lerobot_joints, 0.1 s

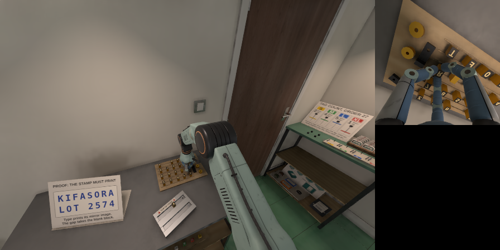R joints 1 48 78 -5 48 -89, 588 -32 36, -1 -7 -100, -1 100 -7, 14, tips 0 -7 146, 15 8 146, -17 10 146. Torso joints 301. Base. Camera 54 178 726, 80 -31 -52, -36 -93 0
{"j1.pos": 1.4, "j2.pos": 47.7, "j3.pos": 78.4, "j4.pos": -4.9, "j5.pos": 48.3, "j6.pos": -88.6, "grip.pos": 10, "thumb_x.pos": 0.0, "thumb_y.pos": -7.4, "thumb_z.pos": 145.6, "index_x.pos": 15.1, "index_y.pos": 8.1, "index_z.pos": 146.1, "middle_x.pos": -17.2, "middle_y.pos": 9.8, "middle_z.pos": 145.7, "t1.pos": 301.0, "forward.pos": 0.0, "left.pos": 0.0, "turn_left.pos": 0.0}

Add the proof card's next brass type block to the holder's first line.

{"j1.pos": 1.4, "j2.pos": 47.6, "j3.pos": 78.4, "j4.pos": -4.9, "j5.pos": 48.3, "j6.pos": -88.6, "grip.pos": 0, "thumb_x.pos": 0.0, "thumb_y.pos": -2.5, "thumb_z.pos": 142.8, "index_x.pos": 6.1, "index_y.pos": 4.1, "index_z.pos": 142.1, "middle_x.pos": -8.8, "middle_y.pos": 5.6, "middle_z.pos": 142.3, "t1.pos": 301.0, "forward.pos": -0.1, "left.pos": 0.0, "turn_left.pos": 0.0}
